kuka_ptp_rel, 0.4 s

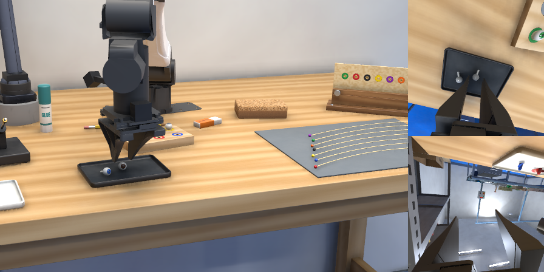R joints 0 -49 169 -20 86 -19, 356 -301 122, 98 8 -18, -13 94 -31, 75. L joints 30 38 74 69 90 30, 389 84 32, -1 0 -100, -1 100 0, 27. Camera 1416 -319 421, -84 46 -31, 47 88 2

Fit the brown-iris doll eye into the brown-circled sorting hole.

L: PTP_REL {A1 -0.30, A2 0.71, A3 1.75, A4 -2.49, A5 0.00, A6 -0.33}
